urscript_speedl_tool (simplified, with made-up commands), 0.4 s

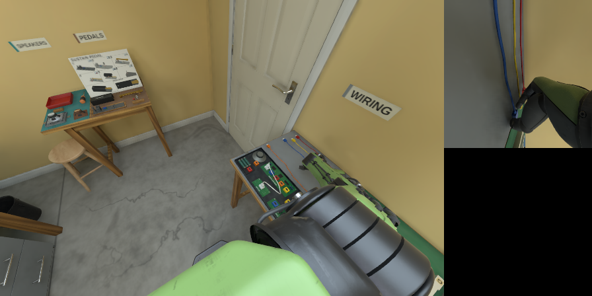R 589 714 301, 37 58 -72, 89 0 46, 13, tips 14 27 125, 15 67 126, 6 43 74, -10 40 66. Base. Head -29 52. Camera 725, 0 78 62, 100 0 0

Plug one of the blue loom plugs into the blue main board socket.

speedl(in_tool([0.000, 0.000, 0.000, 0.00, 0.00, 0.00]), a=5)
rq_move(255)
set_thumb([-0.001, 0.011, 0.001])
set_index([0.002, -0.010, 0.001])
set_middle([0.000, 0.000, 0.000])
set_ring([0.000, 0.000, 0.000])
set_base([0.000, 0.000, 0.000])
set_head([0.00, 0.00])
